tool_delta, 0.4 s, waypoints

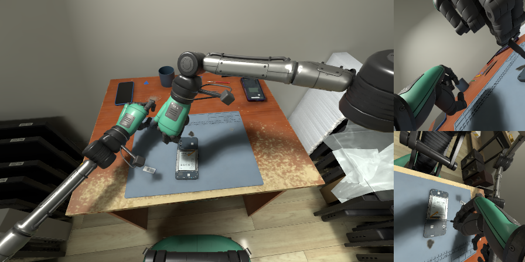R -61 410 290, -7 97 24, -50 17 -85, 0, tips 15 36 125, 21 47 122, 4 52 123, -9 33 67, -19 34 62. L -161 435 407, 24 63 74, -37 76 -53, 11, tips 17 -29 106, 18 -65 108, 7 -44 74, -10 -40 66, -21 -39 60. Base. Head 0 44. Camera 1258, 0 80 60, 100 0 0

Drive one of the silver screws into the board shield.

R500500500503503521500t499505499i500499499m500498500r500499501l501500500 L500500500500501499501t500501500i500500500m500500500r500500500l500500500 B500500500 E500500
